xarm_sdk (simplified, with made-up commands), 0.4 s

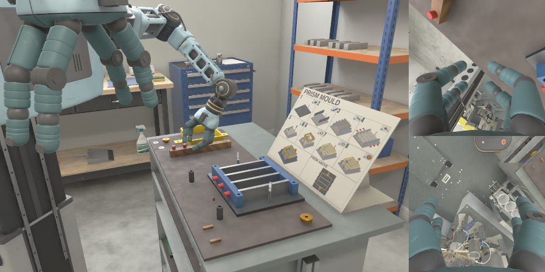R 428 -195 455, 0 0 -100, 0 100 0, 112, tips 19 -66 131, 19 66 131, -19 66 131, -19 -66 131. L 151 467 119, -46 -26 -85, 89 -14 -44, 29, tips 18 23 131, 19 -23 131, -19 -23 131, -19 22 131. Base. Camera 658 -402 539, -44 82 -37, 89 46 -3
right.set_servo_cartesian([428.0, -195.4, 455.5, 180.0, 0.1, 179.9])
right.set_gripper_position(850)
right.move_thumb(18.6, -65.9, 131.2)
right.move_index(18.6, 65.7, 131.2)
right.move_middle(-18.6, 65.7, 131.2)
right.move_ring(-18.6, -65.7, 131.2)
left.set_servo_cartesian([150.9, 466.8, 119.1, -152.6, 17.0, 89.7])
left.set_gripper_position(221)
left.move_thumb(18.4, 22.6, 131.2)
left.move_index(18.6, -22.6, 131.1)
left.move_middle(-18.6, -22.6, 130.8)
left.move_ring(-18.6, 22.3, 130.9)
base.move(0.0, 0.0, 0.0)

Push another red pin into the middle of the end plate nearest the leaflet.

right.set_servo_cartesian([428.2, -195.5, 455.5, 180.0, 0.1, 179.9])
left.set_servo_cartesian([109.5, 507.1, 114.2, -140.0, -9.1, 130.4])
left.move_thumb(19.2, 22.3, 131.0)
left.move_index(18.6, -23.1, 130.8)
left.move_middle(-18.6, -22.8, 130.8)
left.move_ring(-18.6, 22.4, 130.6)
